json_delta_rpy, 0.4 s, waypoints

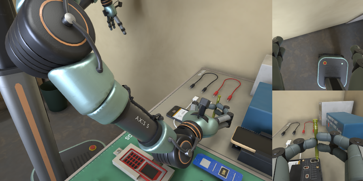R 372 -505 79, 98 21 -2, 21 -98 2, 0, tips 0 -10 130, 12 6 131, -12 6 131. L 440 242 161, 37 0 -93, 0 -100 0, 126, tips 0 75 145, 12 -74 147, -12 -74 147. Base. Camera -75 -741 398, 47 72 -51, 84 -55 0

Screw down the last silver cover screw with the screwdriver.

{"right": {"position": {"x": -2.4, "y": -1.6, "z": -1.9}, "rotation": {"roll": 0.2, "pitch": -0.1, "yaw": -18.4}, "thumb": {"thumb_x": 0.0, "thumb_y": 17.0, "thumb_z": -11.0}, "index": {"index_x": 0.0, "index_y": -17.0, "index_z": -13.1}, "middle": {"middle_x": 0.0, "middle_y": -18.1, "middle_z": -16.1}}, "left": {"position": {"x": 0.1, "y": -0.2, "z": 0.1}}, "base": {"forward": 0.0, "left": 0.1, "turn_left": 0.0}}
